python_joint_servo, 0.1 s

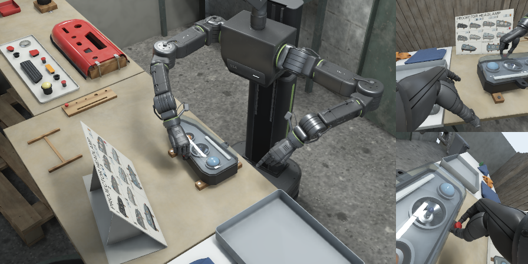R joints 94 8 -97 57 114 -51 -24, 619 79 84, -1 4 -100, 39 92 4, 5, tips 13 27 105, 13 51 106, 6 38 54, -9 35 48, -18 35 44. L joints 129 90 -127 109 108 -46 24, 483 343 119, 0 -55 -84, -100 1 0, 60, tips 13 11 103, 13 -87 104, 5 -37 62, -8 -33 56, -18 -32 50. Torso joints 630. Base. Camera 1528 933 1311, -56 -49 -67, -64 77 -3
right.servo_j([1.648, 0.139, -1.696, 0.996, 1.983, -0.882, -0.426])
right.gripper.move(0.005)
right.move_thumb(0.013, 0.027, 0.105)
right.move_index(0.013, 0.051, 0.106)
right.move_middle(0.006, 0.038, 0.054)
right.move_ring(-0.009, 0.035, 0.048)
right.move_little(-0.018, 0.035, 0.044)
left.servo_j([2.254, 1.573, -2.218, 1.909, 1.887, -0.807, 0.410])
left.gripper.move(0.060)
left.move_thumb(0.013, 0.011, 0.103)
left.move_index(0.013, -0.087, 0.104)
left.move_middle(0.005, -0.037, 0.062)
left.move_ring(-0.008, -0.033, 0.056)
left.move_little(-0.018, -0.032, 0.050)
torso.move(0.630)
base.move(0.000, 0.000, 0.000)

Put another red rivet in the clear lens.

right.gripper.move(0.006)
right.move_thumb(0.013, 0.026, 0.105)
right.move_index(0.013, 0.052, 0.106)
right.move_ring(-0.008, 0.035, 0.048)
right.move_little(-0.018, 0.034, 0.044)
left.move_index(0.013, -0.089, 0.104)
left.move_ring(-0.009, -0.034, 0.056)
